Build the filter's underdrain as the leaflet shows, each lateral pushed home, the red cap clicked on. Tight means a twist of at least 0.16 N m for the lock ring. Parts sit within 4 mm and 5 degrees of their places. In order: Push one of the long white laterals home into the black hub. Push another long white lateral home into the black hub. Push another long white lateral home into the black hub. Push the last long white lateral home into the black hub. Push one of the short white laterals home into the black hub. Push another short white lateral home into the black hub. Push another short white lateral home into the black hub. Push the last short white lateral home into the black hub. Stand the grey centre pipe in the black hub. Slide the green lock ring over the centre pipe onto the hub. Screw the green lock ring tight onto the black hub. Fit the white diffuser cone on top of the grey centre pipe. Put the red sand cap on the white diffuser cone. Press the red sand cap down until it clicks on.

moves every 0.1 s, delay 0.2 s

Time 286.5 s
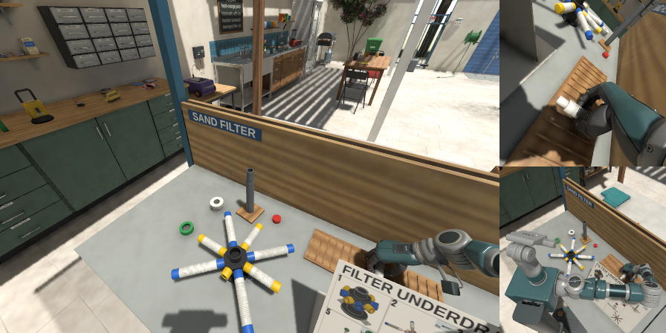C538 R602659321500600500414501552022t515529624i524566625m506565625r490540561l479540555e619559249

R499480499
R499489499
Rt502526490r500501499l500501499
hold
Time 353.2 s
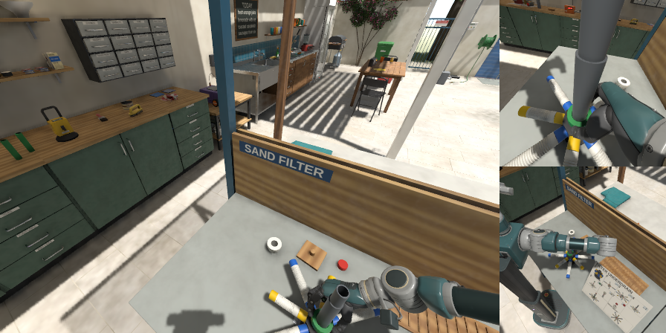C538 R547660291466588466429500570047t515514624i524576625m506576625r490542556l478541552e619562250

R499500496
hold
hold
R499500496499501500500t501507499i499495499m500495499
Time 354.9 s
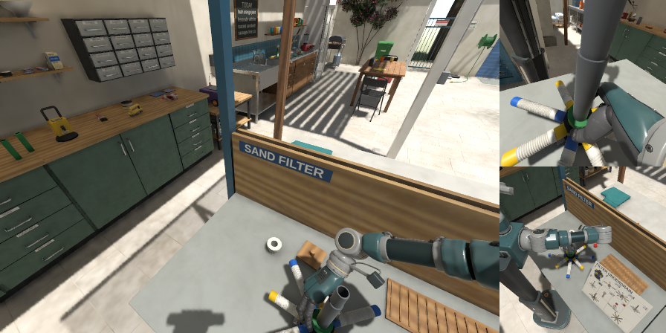C538 R546660290512588454404499474062t515508624i524585626m506585625r490541563l478539557e607570276

R496499493500444500500r500500502l501500501e461504538
R497500493500444500500e461503534
R498500493500444500500e463501529
R499500493500446500500
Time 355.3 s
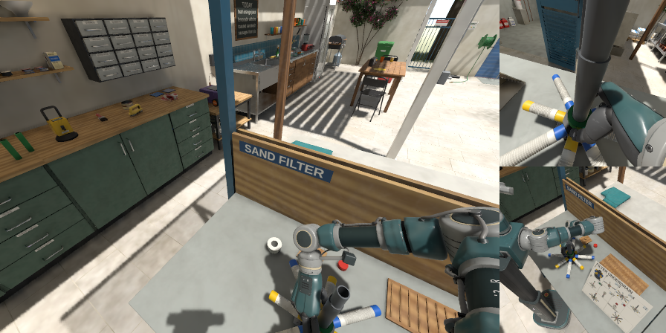C538 R545660289541588476450500413061t515509624i524585625m506585625r490541565l478539559e593573293

R500499494500455500500
R500499495500466500500
R500499497500481500500
hold
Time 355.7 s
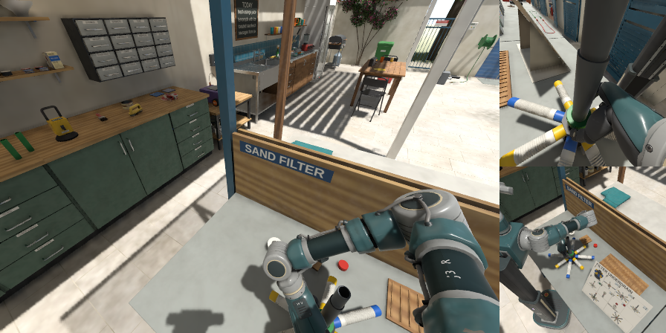C538 R546660288546588510521500402061t515509624i524585625m506585625r490541566l479539559e580574303

hold
hold
R499500498500498500500t500506500i500495500m500495500
R499500498500495500500
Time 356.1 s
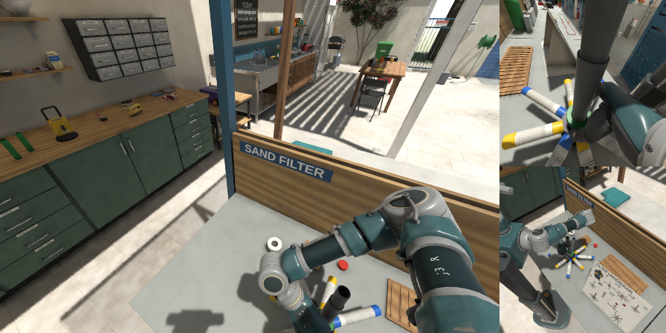C538 R546660288544588518538500407061t515509624i524585625m506585625r490541566l479539559e577574305

R499500498500493500500i500495500m500495500
R499499498500494500500t500499500i500495500m500495500
Rt500499500i500495500m500495500
R500500499500503500500i500495500m500495500
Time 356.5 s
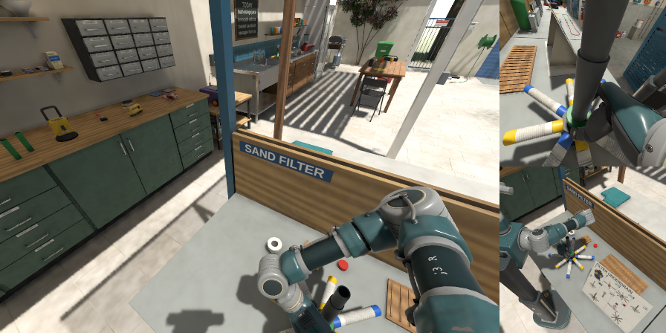C538 R546660288543588520543500410053t515512624i524580625m506580625r490541566l479539559e576574305

R499500500500515499500i499500500m500495500
R498500502501529499500i500501500m500495500
R498500504501543500500t501511499i500496499m500497499r500500499l500500499e525496486
R499500505500554500500t501521497i499490498m500493497r500500497l500500497e533494480
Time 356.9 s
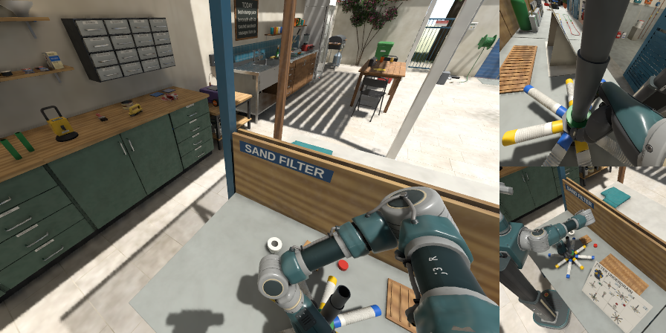C538 R546660288544588518538500408050t515510624i524576625m506575625r490541566l479539559e577575305

R500500505500559500500t502529495i499487498m500488496
R501500504500560500500t503526496r500500497
R503499503500561500500t504527496i499486498m500485496r500500497l501501498
R504499503500560500500t504527495l501501498e542493457
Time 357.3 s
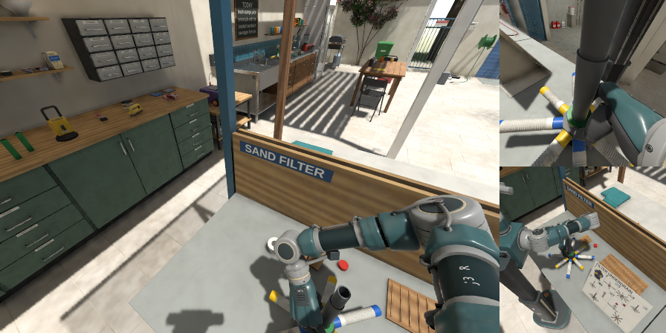C538 R546660289546588486471500404047t514513624i524575625m506575625r490541564l479539557e589573297

R504499502500553500500r500500497l501501498e536491459
R504500500500544499500i498485497m499485495l500500498e529491463
R504500499500537499500t505526495r500501497l500500498e524494465
R504499498500533500500e520492468
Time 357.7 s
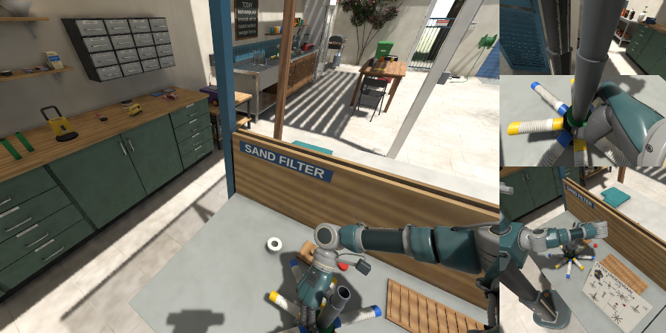C538 R546660290521588457411500455046t513514624i524575626m507575626r490541561l479540555e604571281

R503499497500531500500r500501497l500501498
R503499497500530500500
R503499496500530500500
R503499496500530500500t505526495r500501499l500501499
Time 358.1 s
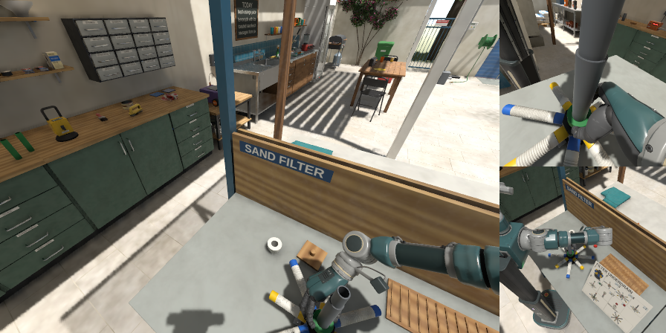C538 R546661290499588452400500502046t514514624i524575626m506575625r490541558l478541552e612568268

R503499495500530500500
R503499495500530500500
R502499495500529499500
R502499494499525499500
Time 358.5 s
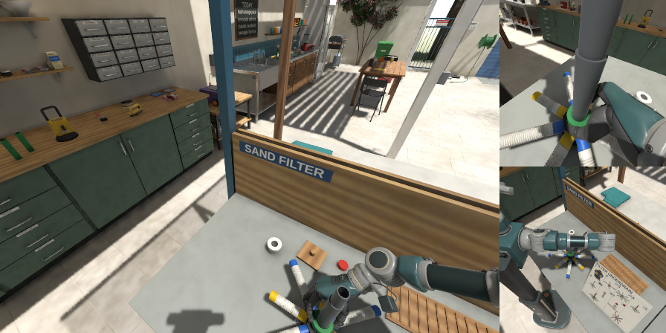C538 R547661290479588457409499542046t514514624i524576626m506575625r490542556l478542551e617565256

R501499494499516500500
hold
hold
hold
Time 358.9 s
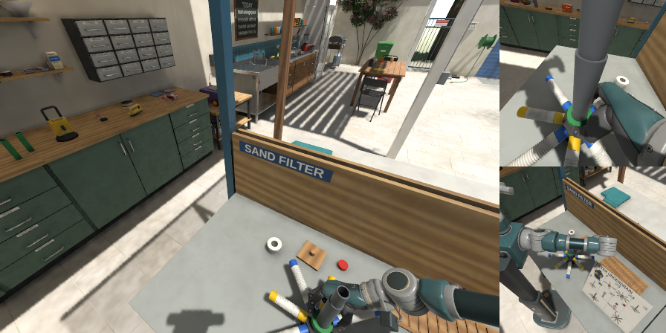C538 R547661290467588466428500570046t514514624i524576626m506576626r490542556l478542551e619561248

R499499496500501500500t503513499i499492499m500492498
R499499496500503500500t499500500i499500500m500499500
R499499496500501500500t500499500i500501500m500501500
R499499496500496499500t501499500i500501500m500501500
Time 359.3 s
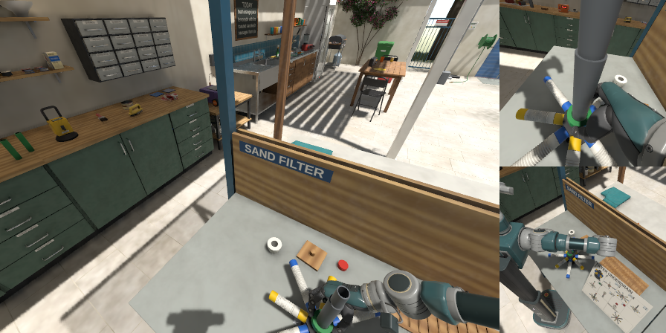C538 R547661290465588467430500572047t514514624i524576626m506576626r490542556l478542551e619561248

R498500498500487499500t501498500i500501500m500501500
R496500499500478500500t500497500i500501500m500501500
R495500499500466500500t500494500i500506499m500506499r500500503l500498503
R494499499500456500500t501496500i500507499m500507499r500499504l500499503e487513540
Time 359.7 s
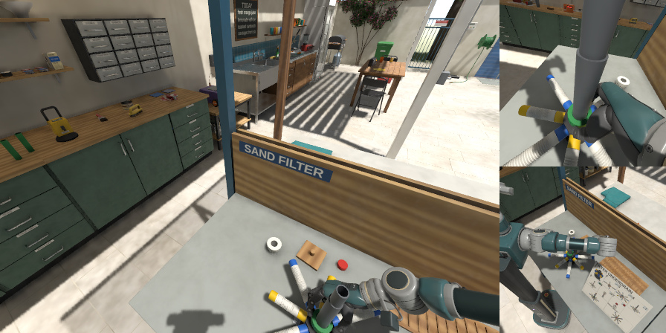C538 R547661290469588464424500565053t514512624i524580626m506580626r490542556l478542551e619561249

R494499500500452500500t501498500i500504500r500497504l501498505
R494499501500452500500t501500500m500501500r500499505
R495500499500460500500i500499500m500499500l500500503
R496499498500470500500i500499500r500500504l500500503
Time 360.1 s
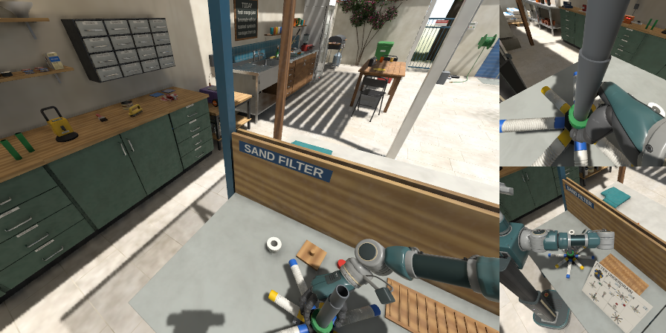C538 R546660290495588453401500511063t514508624i524586625m506587625r490540560l478540555e614567264

R498499497500484500500l500500502
R500499497500494500500r500500502
R500500498l500500501
hold
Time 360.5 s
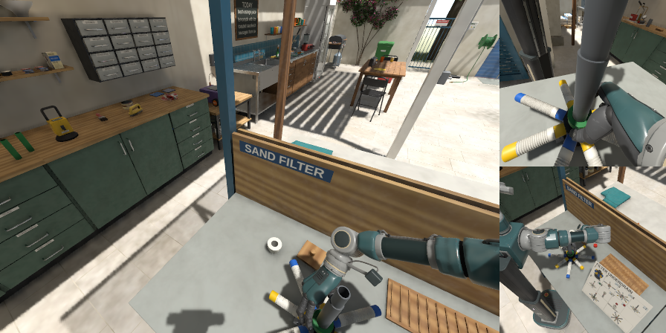C538 R546660290512588454403500475062t515508624i524585625m506586625r490540565l478540558e608571275

hold
Rl501499501
hold
R498499499
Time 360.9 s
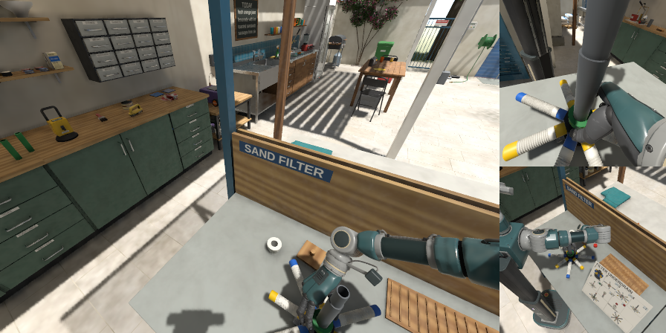C538 R546661290512588454403500475062t515508624i524585626m506586625r490541566l478540559e608571275

hold
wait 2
R499499498500497500500t500503500i500498500m500497500
R499499498500494500500t500505500i500495500m500495500
R499500499500493500500t500505500
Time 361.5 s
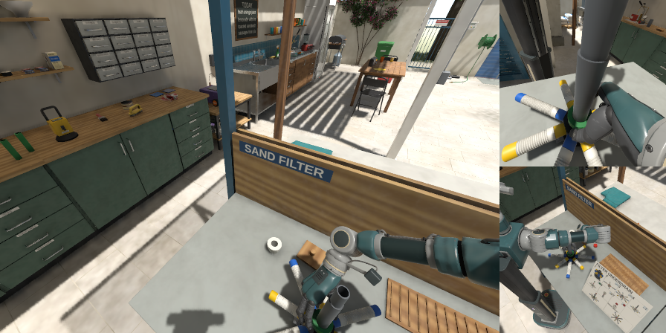C538 R546660290512588454403500475062t515508624i524585626m506586625r490541566l479539560e608571276

R499500499500495500500t500505500i500495500m500495500
Rt500499500i500495500m501495500
R499499499500502500500i500495500m501495500
R499499499500510499500i500495500m500495500
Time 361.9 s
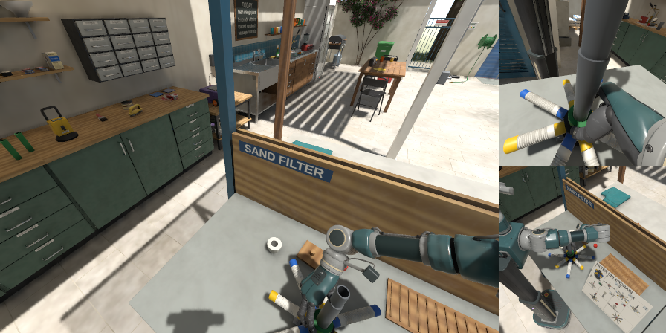C538 R546660290515588455406500467051t515513624i524579626m506579625r490541566l479539560e607571277

R501499499500519499500t500501500i500499500m500499500
R502500499501525500500t500511499i500496499m500496499r500500499l500500499e515491477
R503500499501527500500t501521497i499492498m500491497r500500497l500500497
R502500500500528500500t502527495i498487497m499487496l501500497
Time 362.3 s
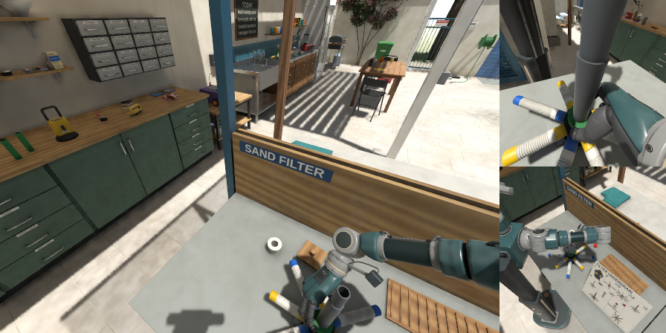C538 R546660289508588452401500484050t515511624i524576626m507577626r490541566l479539560e609571274

R501500499500528500500t504525496m499486496r500500497
R501499499500528500500t505524496r500500497l501501497
R502499499500528500500t506524496
R502500500500528500500r500500497l500500498
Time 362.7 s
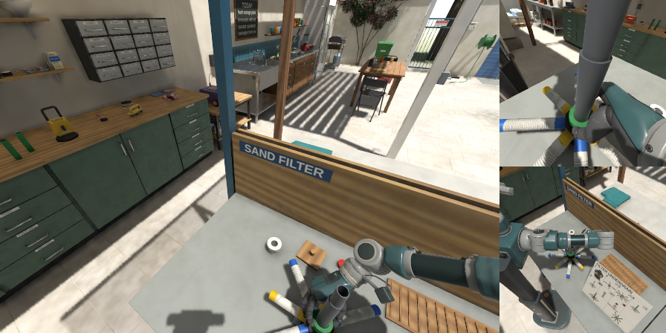C538 R546660290490588453402500522047t512514624i524575625m506577625r490540562l480539557e614567264

R503500501501528500500r499500497l500500498
R503500501501528499500
R503500501500525499500
R503500502500516499500t506523496m498485495r500501498l500501498
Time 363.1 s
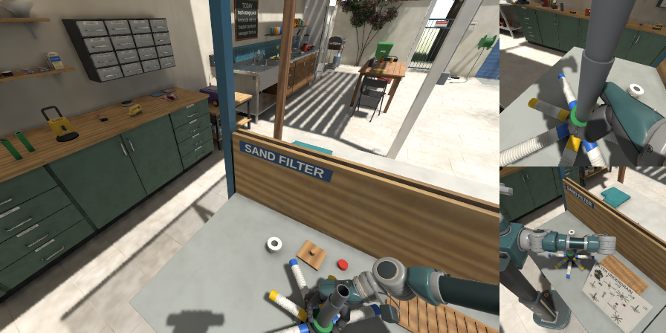C538 R546660289473588460417500556046t513515624i524574625m507578626r490540559l479540554e618564254

hold
R504500504501503499500t503520496m498483495
hold
Rr500502499l500501499
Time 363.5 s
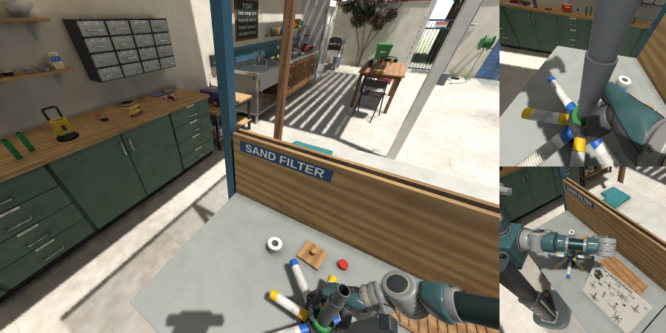C538 R546660289467587465428500569043t516517624i524573625m507578626r490541557l479541552e620561250

hold
Rt501510499i499495499m499491498r500501500
R504500505501504500500t500499500i500499500m500499500r500499501l500499501
Ri500501500m500501500
R503500503500501499500t500499500i499501500m500501500r500499500
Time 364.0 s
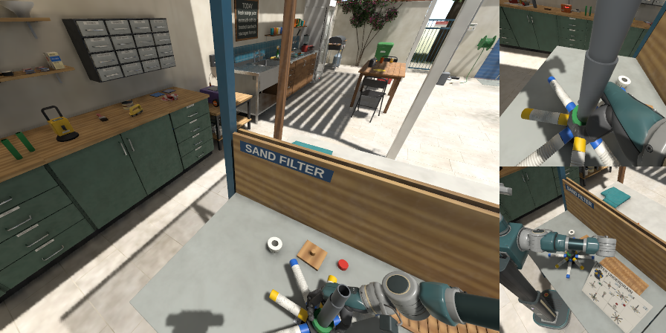C538 R546660289466588465428500570044t515517624i524573625m507579626r490543556l478542551e620561249

R500499502500493499500t499499500i499500500m500501500
R498499501500484500500t499498500i499499500m500502500
R496499501501472500500t499493500i499506500m499506499r500499504l501499502
R494500500500460500500t499493500i499507500m499504499l501499505e489513536
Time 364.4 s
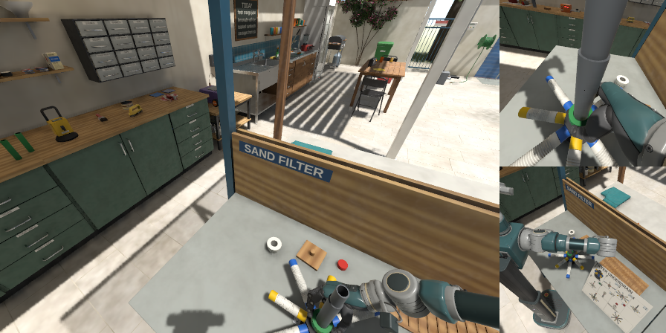C538 R547660290468588465426500568051t516514624i525579626m507581626r490541556l478541552e619561249

R493500500500453500500t499496500i499507500r499501505
R494499501500451500500i500502500r500500505
R495499499500456500500t500501500r500499504l500500502
R496499498500465500500r500499503l500500502
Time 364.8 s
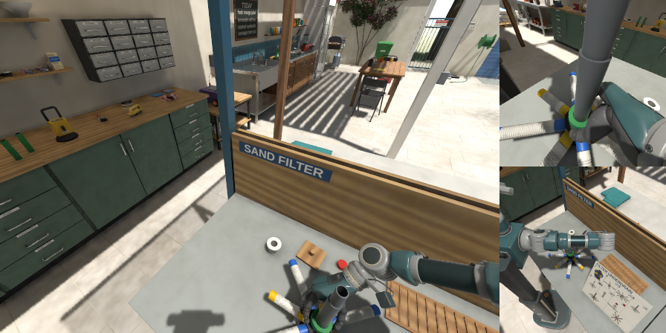C538 R546661290491588453402500519063t515508624i523586626m507585625r490541562l479539556e615566261

R497500497500477500500i500499500r500500502e486503524
R498500498500489500500l500500502
R499499499
hold
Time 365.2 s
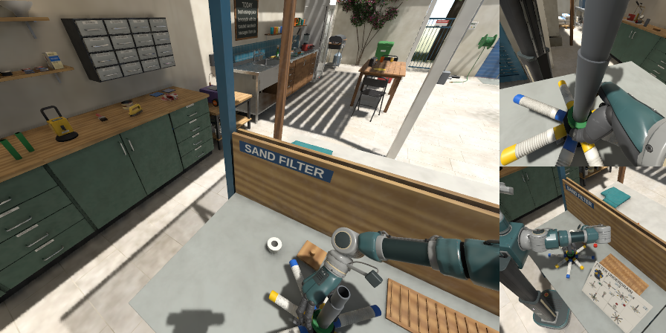C538 R546661289511588454403500475061t515509624i524585626m507585625r490540565l478539558e608571275

hold
R499500499500497499500t500503500i500498500m500497500l501500500
R498500499500495499500t500505500i500496500m500495500
R498500499500494500500i500496500m500495500
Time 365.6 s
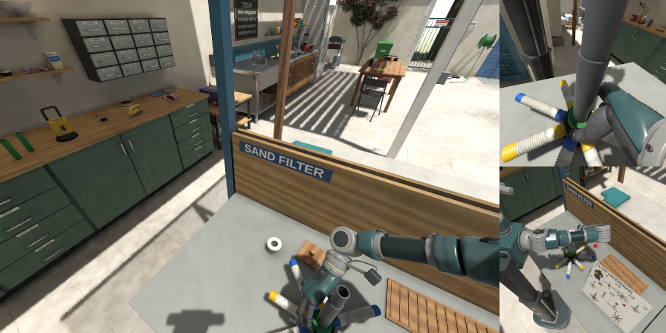C538 R545660290512588454403499475061t515509624i524585626m507585625r490540566l478539559e607570276

R498500499501494500500t500499500i500495500m500495500
R499499498501497500500t500499500i500495500m500495500
R499499498500502500500i500495500m500495500
R500499499500511500500i500495500m500495500
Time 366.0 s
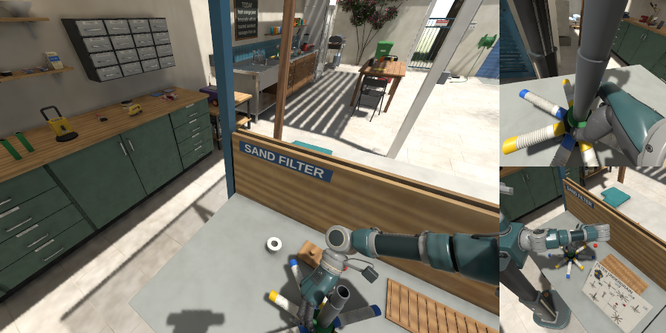C538 R545661290516588455406500466053t515511624i524579626m506579625r490540566l479539559e606571278

R501500500500519500500i500494500m500495500
R502500500500525500500i500494500m500500499
R503500500500527500500t500507500i500497500m500497499
R503499500500528500500t501517498i499494498m499492497r500500498l500500498
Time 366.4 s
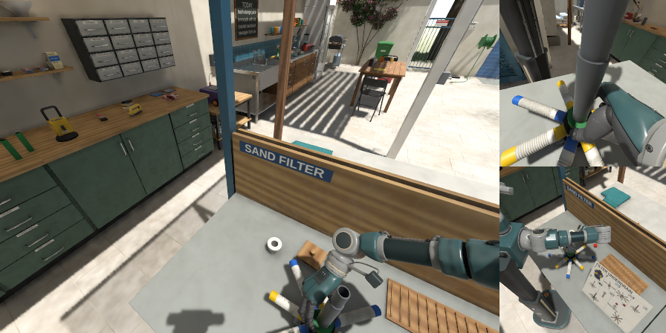C538 R546661290508588453401500484050t515509624i524574626m507576626r490540566l479539559e609570274

R503499501500528500500t502526496i498488497m499486496r500500497
R502500500500528499500t503525496i498487497m499485496l501500497
R502499501501529499500t506523496i498487497m499484495r500500497
R502500501501529500500t509523496r500500497l501500498
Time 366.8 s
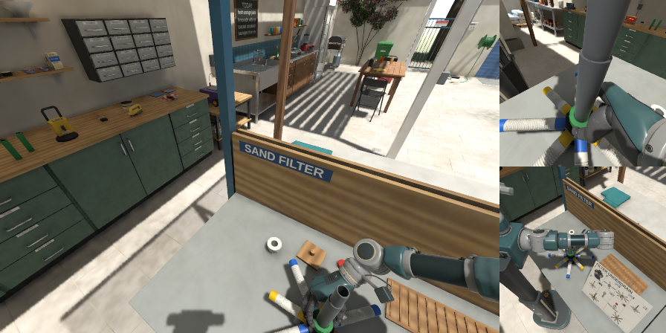C538 R546660290490587453402500521046t511514624i525574626m507577626r490540564l479539558e614568264

R503500501501530500500t512523497r500500497l500500498
R503500499500529500500t515524496r500500497l500500498
R502500496500526500500i497486496l500500498
R500500495500516500500t516524496i496484496m499486496r500501497l500501498
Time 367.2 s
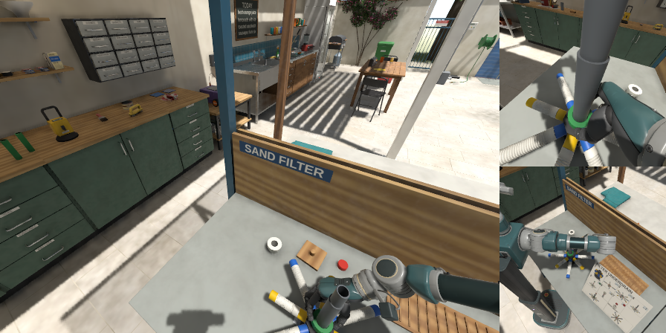C538 R546660290473588461417500556046t508514624i525574626m506575625r490540560l479540555e618564254

R501500497500508500500
hold
Rt514524496r499501499l500501499
hold
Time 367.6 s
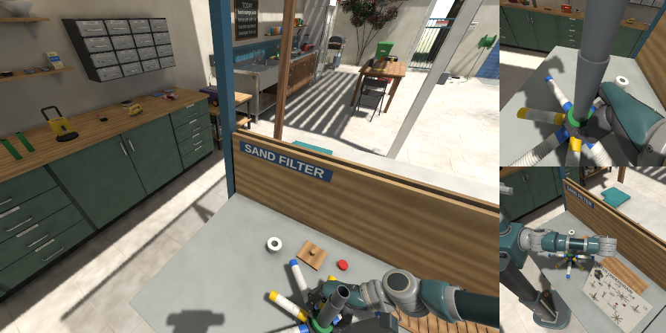C538 R547660290466588466428499570046t511514624i524575625m506576625r491541557l479540552e619561248

Rt507512499i498492499m500492498
R499500497499503499500t499500500i500499500m500500501r501499500l500499501
R499500497499504499500t500499500i500501500m500501500
R499500497500504500500t500498500i500501500m500501500
R502496500500503500500t501498500i500502500m500501499
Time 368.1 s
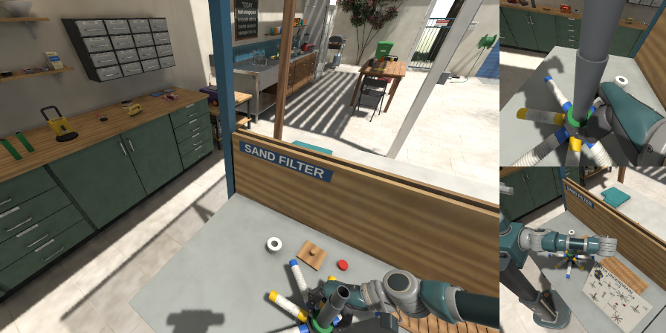C538 R547660290466588466429500570048t511513624i524576626m506577626r490541557l478541552e619561248

R506490505500501500500t501497500i500502500m500502500
R513478514500499500500t502493500i499509499m500508499r500499502l500500502
R520466522500497500500t503490500i499514499m500513499r499501505l501498503
R513461531502493498500t503493501i499511500m500510500r499500505l501499505
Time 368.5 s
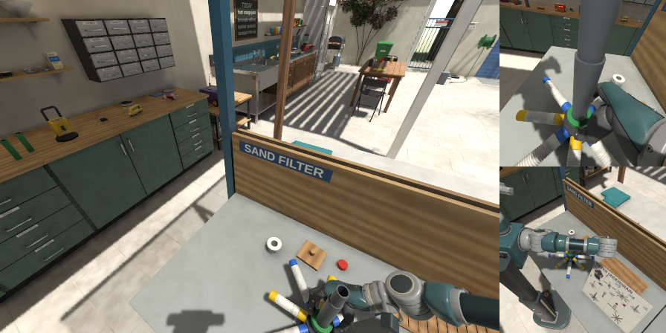C538 R548659291465588467432500573053t511511624i525579626m506580626r491541557l478540553e619560247

R494465540505487495500t502496500i500505500r500499504
R475477548508481493500r500499503l500500503
R465490555511478493500t501500500e484519558
R463501557512476493500r500500502e477517565
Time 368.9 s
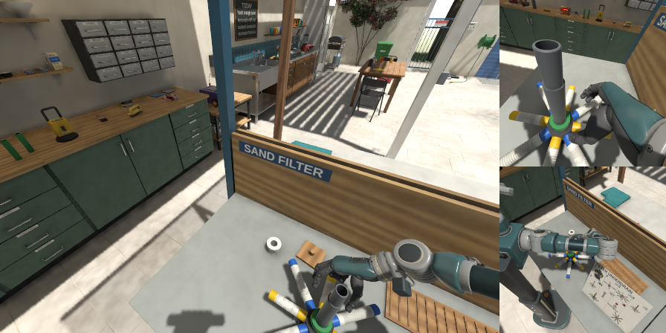C538 R552645303471590467425500566075t514502624i524592625m506592625r490540563l479539557e619558246

R463505558514476494500l500500501e470515566
R464510555514476495500r500501501
R465513554515477496500r500501501
R467520550514478497500
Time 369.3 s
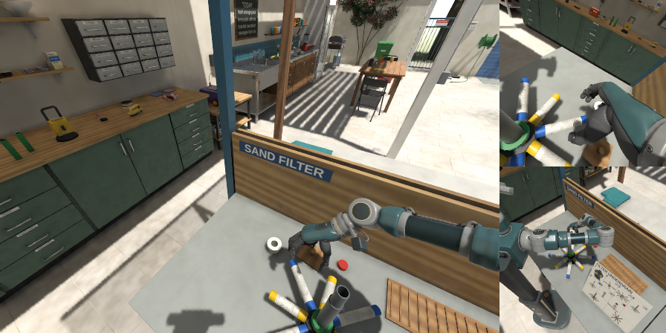C538 R540644326489596475408500539075t515502624i524592625m506592626r490539565l479539559e611565270

R469528548513479499500
R475536539511483499500e456526534
R482541528508488500500e461526524
R489538516506493500500
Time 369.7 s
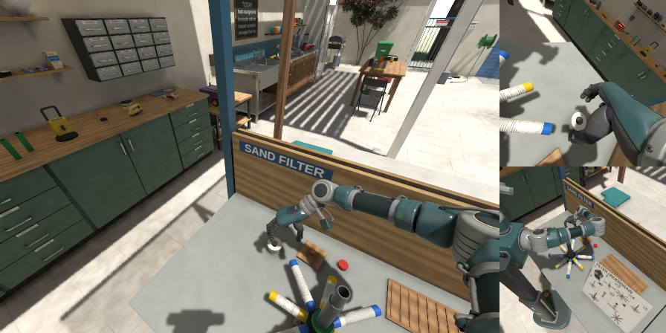C538 R528652348499600492400500508075t515502624i524592625m506592626r490540566l478539560e595574291

R495530506504496500500
R498518501
R499508499
R499502499
